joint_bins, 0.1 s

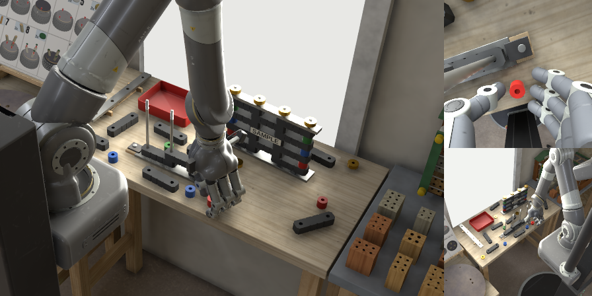R joints 16 36 3 134 -25 6 115, 437 -96 867, 9 -3 -100, -30 -95 0, 38, tips 0 -32 176, 30 30 178, 0 29 178, -30 29 178. Torso joints 847. Base. Camera -554 -716 1975, 66 40 -63, 56 -83 6

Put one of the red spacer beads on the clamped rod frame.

128 128 128 128 128 128 128 46 128 132 128 128 124 128 128 123 128 128 124 128 128 128 128 128
